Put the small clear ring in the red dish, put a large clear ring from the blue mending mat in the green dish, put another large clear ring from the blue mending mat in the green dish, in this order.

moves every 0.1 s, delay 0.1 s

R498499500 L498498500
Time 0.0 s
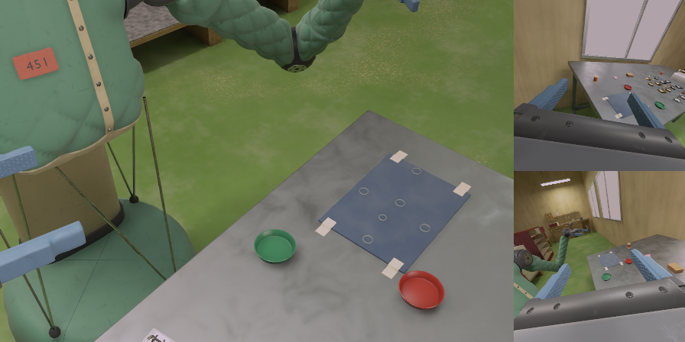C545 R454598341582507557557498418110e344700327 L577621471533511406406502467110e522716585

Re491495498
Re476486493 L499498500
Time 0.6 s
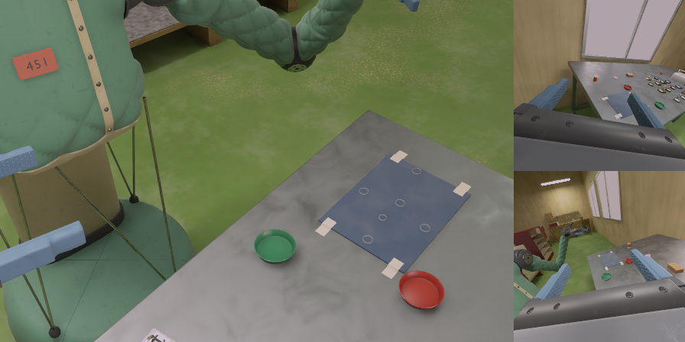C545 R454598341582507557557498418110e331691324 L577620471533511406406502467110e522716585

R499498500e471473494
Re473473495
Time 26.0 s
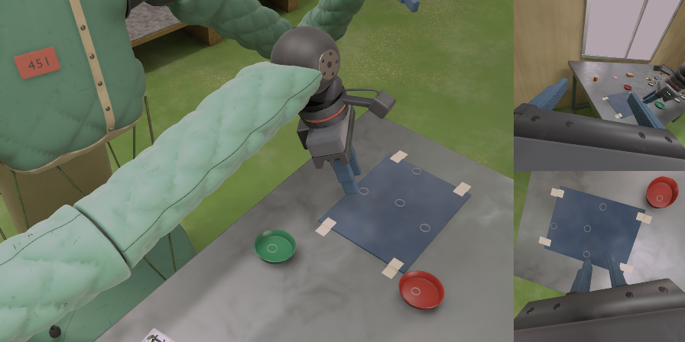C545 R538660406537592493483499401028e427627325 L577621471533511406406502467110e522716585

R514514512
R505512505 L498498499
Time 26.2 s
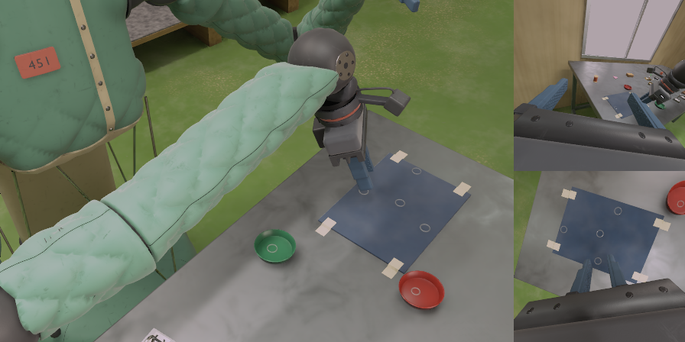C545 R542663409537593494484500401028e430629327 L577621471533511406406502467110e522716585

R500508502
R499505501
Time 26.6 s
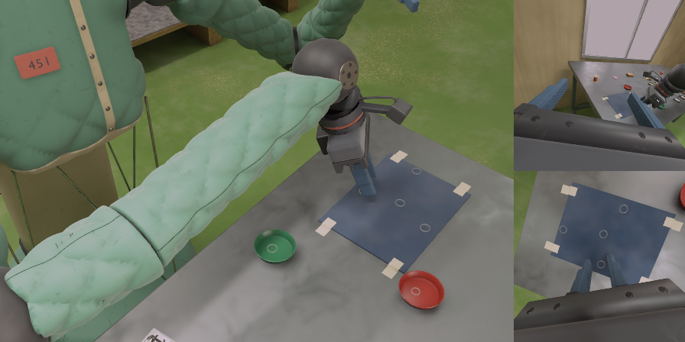C545 R543667410538592494484500401028e431631327 L577621471533511406406502467110e522716585

R499500500 L499498501
hold
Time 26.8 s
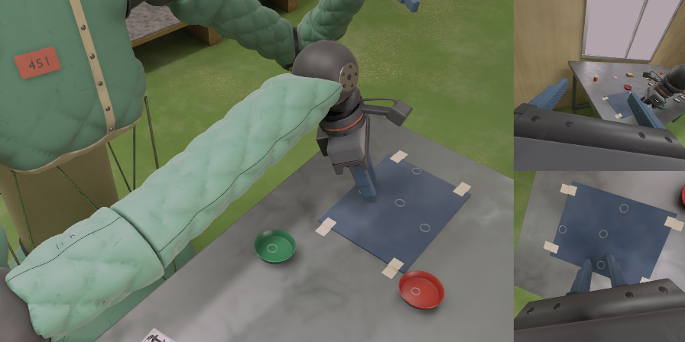C545 R543667410538592494484500401028e431631327 L577621471533511406406502467110e522716585

hold
hold
R499501500500500500497
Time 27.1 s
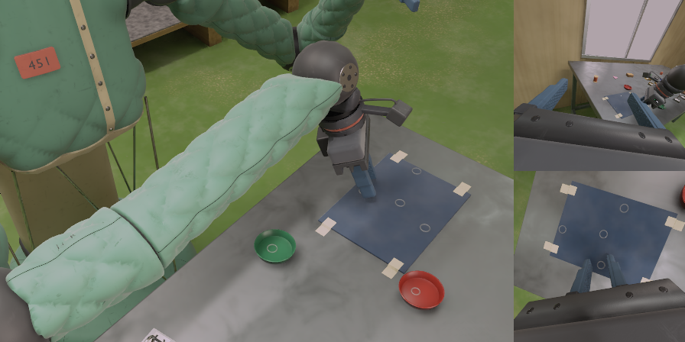C545 R543667410538592494484500401028e431631327 L577620471533511406406502467110e522716585

R499503500500500500496
R499504500
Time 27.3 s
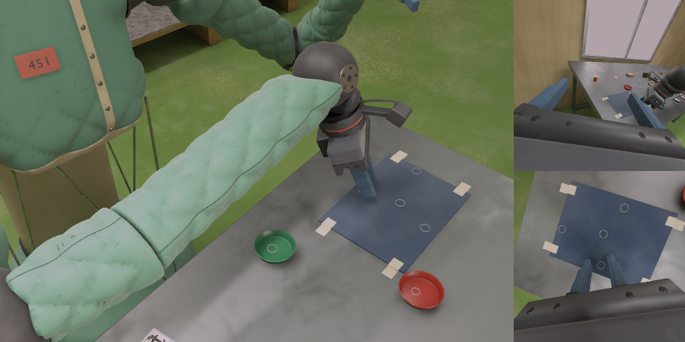C545 R543668410538592494484500401027e431632327 L577620471533511406406502467110e522716585

R499503500
R499502500499500500497 L498498500
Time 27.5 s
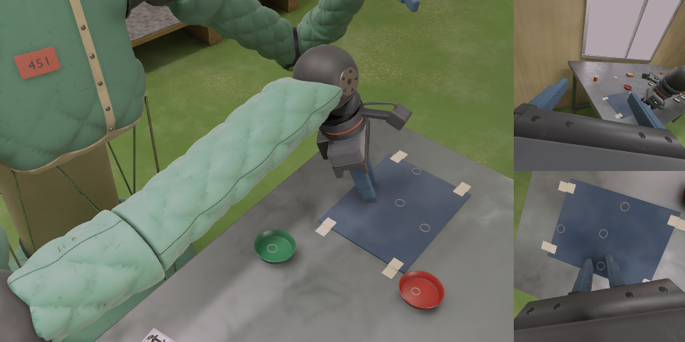C545 R543669410538592494484500401024e431632327 L577621471533511406406502467110e522716585

hold
R499500500
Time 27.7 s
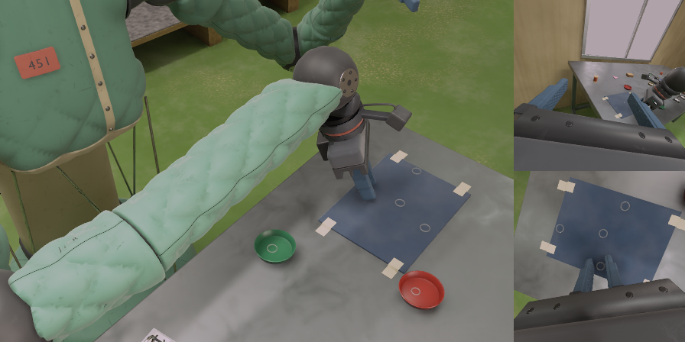C545 R543669410538592494484500401021e431632328 L577620471533511406406502467110e522716585

R499500500500500500497
hold
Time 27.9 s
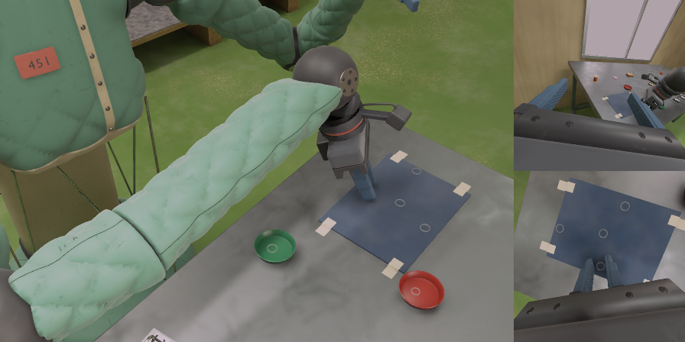C545 R543669410538592494484500401019e431632328 L577620471533511406406502467110e522716585

R499500499500500500497
hold
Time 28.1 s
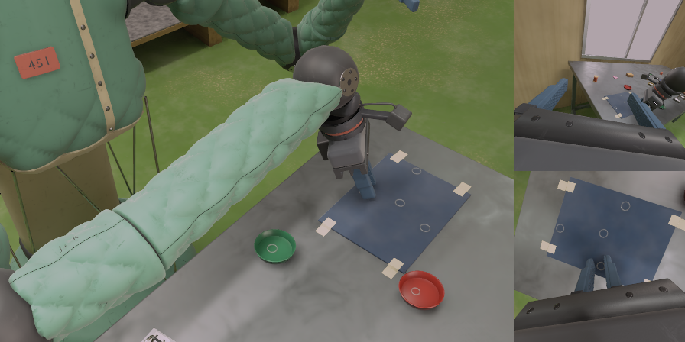C545 R543669410538592494484500401016e431632328 L577620471533511406406502467110e522716585

R499500499500500500497
hold
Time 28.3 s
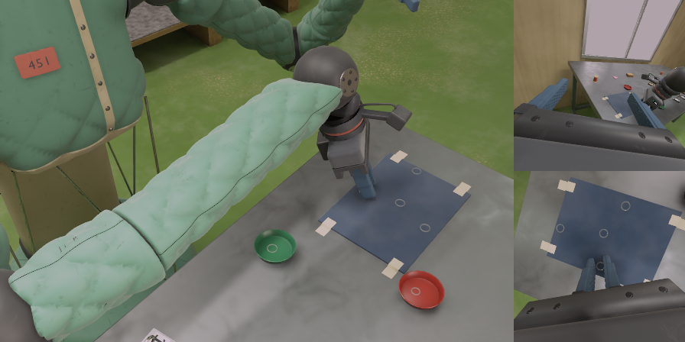C545 R543669410538592494484500401014e431632328 L577620471533511406406502467110e522716585

R499500499500500499497
hold
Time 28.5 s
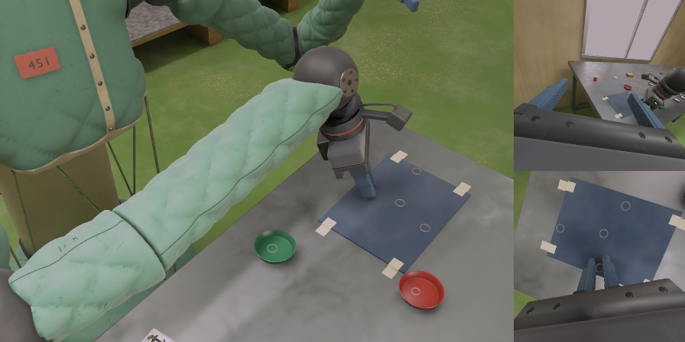C545 R543669410538592494484500401014e431632327 L577620471533511406406502467110e522716585

hold
R499497500500500500496
R498493499500500500509
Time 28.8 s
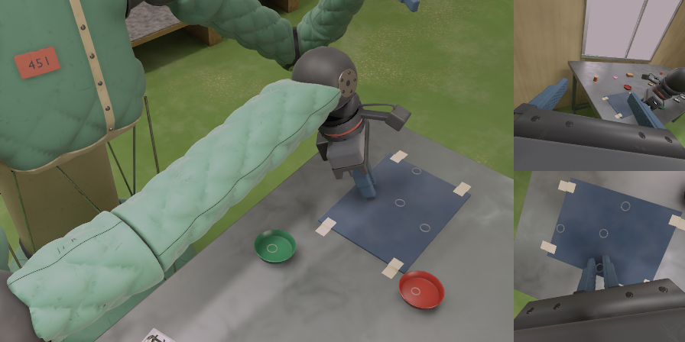C545 R543669410538592494484500401013e431632327 L577620471533511406406502467110e522716585

R497486499
R496482499e502488501
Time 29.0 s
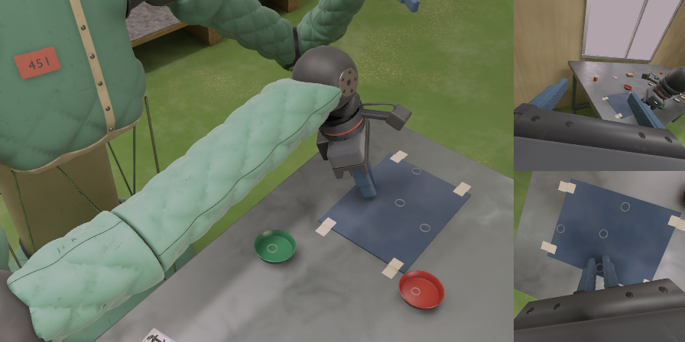C545 R543668409538592494484500401013e430631327 L577621470533511406406502467110e522716585

R496484498e502490501
R496488498 Le500500500
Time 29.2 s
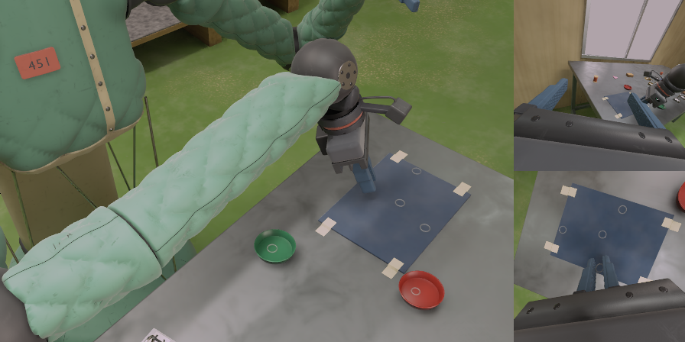C545 R542664409538592494484500401014e430628327 L577620471533511406406502467110e523716585

R497493498
R498495500500500500500
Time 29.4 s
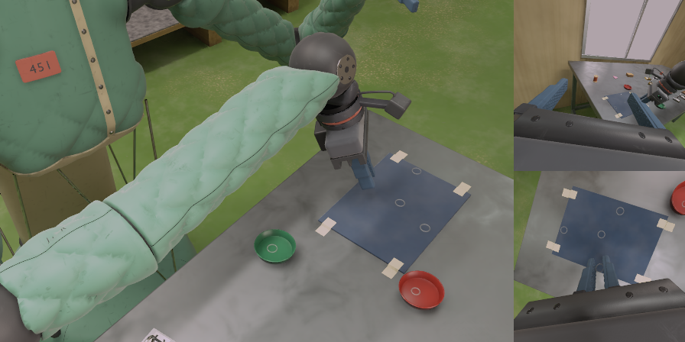C545 R542662409538592494485500401014e429626326 L577620471533511406406502467110e522715585

hold
hold
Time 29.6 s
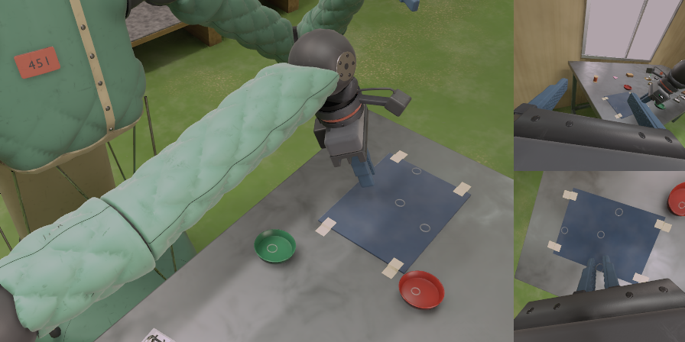C545 R541662409538592494484500401014e429627326 L577620471533511406406502467110e522716585

R495496497500501500500
R489493493
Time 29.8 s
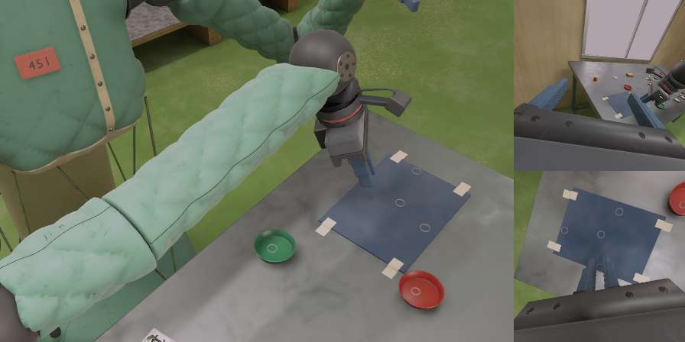C545 R542662409538592494484500401014e429626326 L577621471533511406406502467110e522716585

R482489487500502500500 L498498500
R476488482500504500500
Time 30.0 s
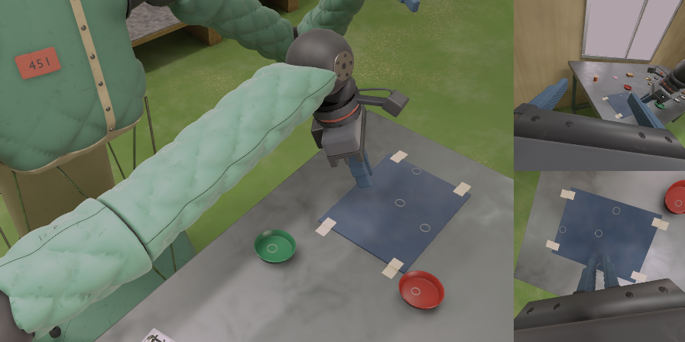C545 R539661407538592494483500401014e426626324 L577620471533511406406502467110e522716585

R469489476500506500500
R464492472500507500500
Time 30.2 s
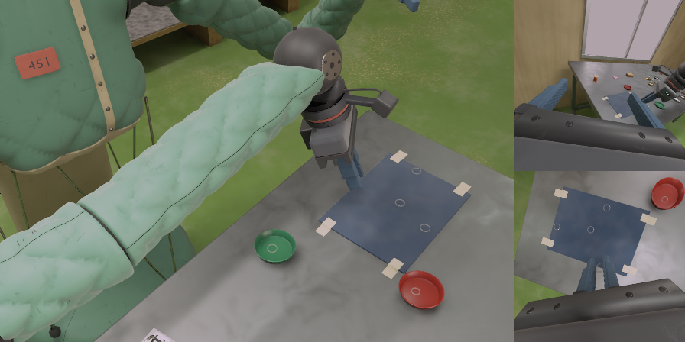C545 R533658402538592492480500402014e419625320 L577621471533511406406502467110e522716585

R462495471500507500500
R462498471500508500500
